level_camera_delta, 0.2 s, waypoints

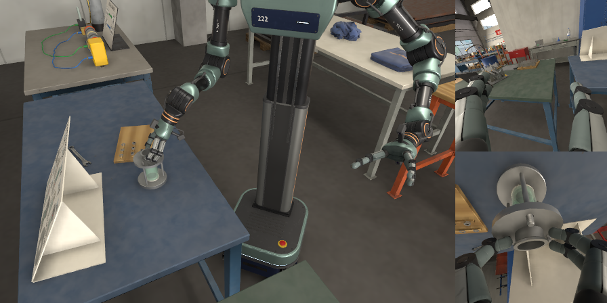R -285 689 895, -54 79 -29, 32 -13 -94, 54, tips 0 -37 132, 12 33 134, -12 35 135. L 421 561 660, -71 7 -71, -67 28 69, 126, tips 0 75 145, 12 -74 147, -12 -74 147. Base. Camera 808, 0 60 80, 100 0 0

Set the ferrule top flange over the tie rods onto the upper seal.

R500500500500500500505t500498503i500504504m500502502 L500500500 B500500500
